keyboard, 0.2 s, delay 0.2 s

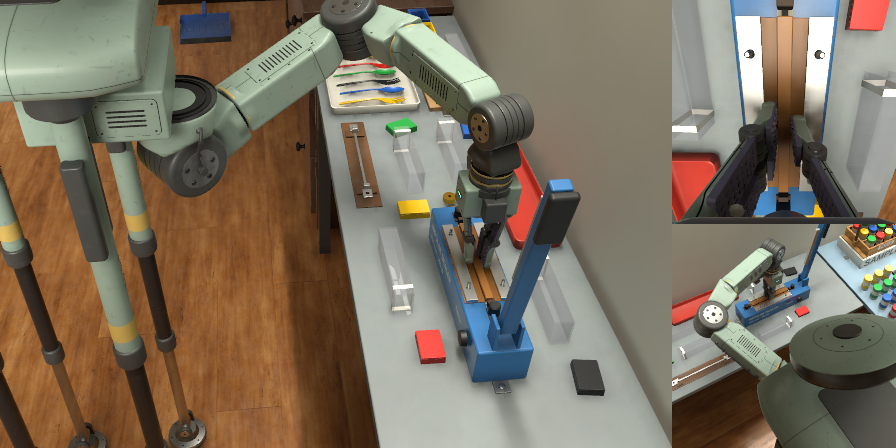R 231 826 886, 0 100 0, -99 0 -11, 12. Base. Camera 921, 0 66 76, 100 -1 0

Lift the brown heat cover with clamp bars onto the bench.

> a1 r1 z5
